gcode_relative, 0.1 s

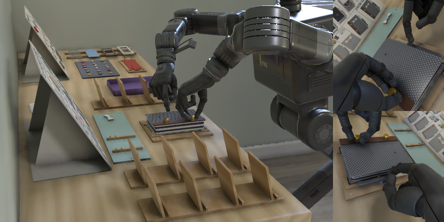R 379 -131 30, -22 22 -95, 69 72 1, 0, tips 32 78 94, 28 109 121, 5 40 64, -10 37 59, -22 38 55. L 372 34 50, 0 0 -100, -90 44 0, 10, tips 22 -34 124, 24 -59 125, 5 -57 125, -10 -42 56, -22 -42 51. Base. Camera 825 1295 531, -27 -90 -33, -96 29 0

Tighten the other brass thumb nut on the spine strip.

T1 G91 G1 X0.1 Y-0.2 Z8.7
T1 M100 (index) 0.1 1.1 0.4
T2 G91 G1 X1.2 Y11.0 Z8.9 A-1.4 B0.5 C-0.8 S19.3
T2 M100 (thumb) -1.6 4.1 -0.5
T2 M100 (index) 0.0 -3.1 -0.1
T2 M100 (middle) 0.5 -4.7 0.0
T2 M100 (ring) 0.2 1.4 2.5
T2 M100 (little) -0.4 -0.4 1.6
